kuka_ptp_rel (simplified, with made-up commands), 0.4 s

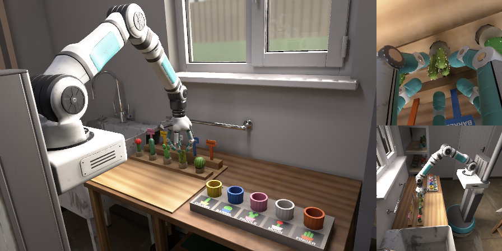R joints -9 54 86 0 40 -7, 651 97 897, 0 0 -100, 96 28 0, 50, tips 0 -33 147, 31 -10 147, 19 27 147, -20 27 146, -31 -10 147. Torso joints 792. Base. Camera -286 -651 1383, 76 57 -31, 58 -81 -7

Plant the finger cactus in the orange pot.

PTP_REL {A1 -0.01, A2 4.11, A3 -1.74, A4 0.00, A5 -2.38, A6 0.01}
GRIP(50.0)
